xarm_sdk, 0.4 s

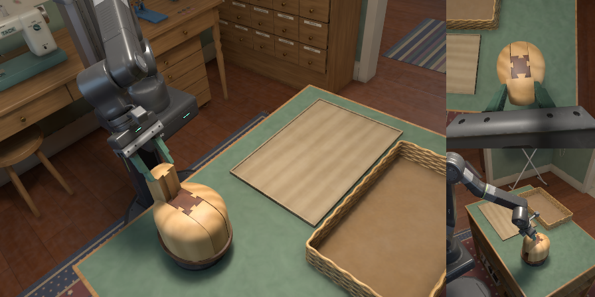R 470 -292 265, 42 2 -91, 2 -100 -1, 51. Base. Camera 1012 -601 840, -53 51 -67, 77 62 -14
arm.set_servo_cartesian([470.0, -291.6, 265.3, -179.2, -24.9, 0.5])
arm.set_gripper_position(397)
base.move(0.0, 0.0, 0.0)

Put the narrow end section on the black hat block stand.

arm.set_servo_cartesian([469.7, -291.0, 209.8, -179.0, -24.8, 0.5])
arm.set_gripper_position(321)
base.move(0.0, -0.2, 0.0)
